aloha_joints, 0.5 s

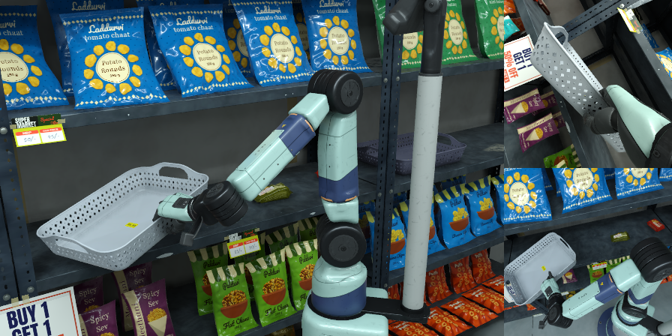R joints -13 3 37 119 -78 70 91, 420 158 123, 34 -49 -80, 89 -9 44, 0, tips 16 49 120, 21 65 124, 3 58 130, -13 61 122, -28 103 103. Camera -73 1259 658, 24 -92 -30, -97 -24 -2
[-0.219, 0.057, 0.654, 2.081, -1.357, 1.229, 1.593, 0.00, 0.016, 0.049, 0.120, 0.021, 0.065, 0.124, 0.003, 0.058, 0.130, -0.013, 0.061, 0.122, -0.028, 0.103, 0.103]

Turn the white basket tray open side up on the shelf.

[-0.048, 0.145, 0.477, 2.060, -1.532, 1.042, 1.884, 0.00, 0.021, 0.073, 0.106, 0.020, 0.062, 0.123, 0.006, 0.030, 0.113, -0.012, 0.056, 0.120, -0.028, 0.104, 0.102]
